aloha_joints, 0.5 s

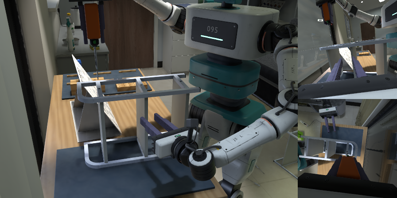R joints 122 19 -100 49 -63 105 -27, 564 -164 459, 5 10 -99, 86 -51 -1, 42. L joints 65 32 -83 52 -11 82 71, 512 51 231, -23 -97 0, -97 23 0, 40. Torso joints 382. Base. Camera 1042 621 675, -61 -67 -43, -74 68 0
[1.128, 0.551, -1.450, 0.910, -0.189, 1.433, 1.243, 0.31, 2.138, 0.325, -1.748, 0.856, -1.102, 1.835, -0.463, 0.33, 0.382, 0.000, 0.000, 0.000]

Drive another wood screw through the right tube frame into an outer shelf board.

[1.128, 0.552, -1.449, 0.910, -0.189, 1.434, 1.243, 0.31, 2.120, 0.221, -1.774, 0.760, -1.133, 1.876, -0.513, 0.25, 0.382, 0.000, 0.000, 0.000]
